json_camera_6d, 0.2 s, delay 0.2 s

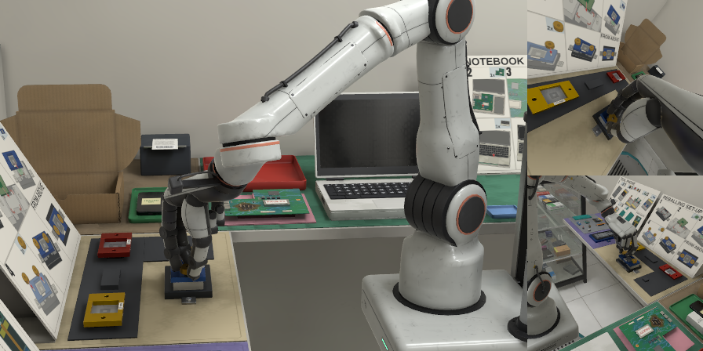R -126 147 1465, -6 93 37, -54 -34 77, 16, tips 21 47 176, 33 84 178, 8 86 178, -14 58 84, -30 58 76. Base. Camera 648, 1 -95 -31
{"arm": {"position": [-0.126, 0.147, 1.465], "rotation": [-0.837, 0.157, -0.524, -0.544, -0.342, 0.766], "gripper": 0.016, "thumb": [0.021, 0.047, 0.176], "index": [0.033, 0.084, 0.178], "middle": [0.008, 0.086, 0.178], "ring": [-0.014, 0.058, 0.084], "little": [-0.030, 0.058, 0.076]}, "base": [0.000, 0.000, 0.000]}

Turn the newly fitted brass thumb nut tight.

{"arm": {"position": [-0.126, 0.147, 1.466], "rotation": [-0.979, 0.057, -0.197, -0.204, -0.387, 0.899], "gripper": 0.000, "thumb": [0.023, 0.069, 0.169], "index": [0.031, 0.072, 0.174], "middle": [0.008, 0.075, 0.173], "ring": [-0.015, 0.060, 0.080], "little": [-0.030, 0.059, 0.073]}, "base": [0.000, 0.000, 0.000]}
